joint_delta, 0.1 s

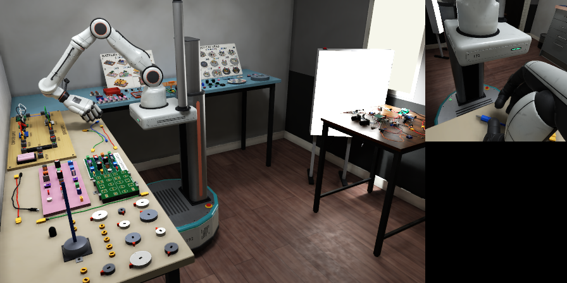R joints 9 36 103 -144 -107 78, 392 -89 883, -36 -33 -87, -72 69 3, 9, tips 25 45 155, 25 89 157, 8 62 105, -14 57 94, -30 55 85. Torso joints 529. Base. Camera 618 1889 1516, -41 -83 -39, -89 45 -2

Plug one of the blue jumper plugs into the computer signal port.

R512503523475544464501t500500500i500500500m500500500r500500500l500500500 B500500500
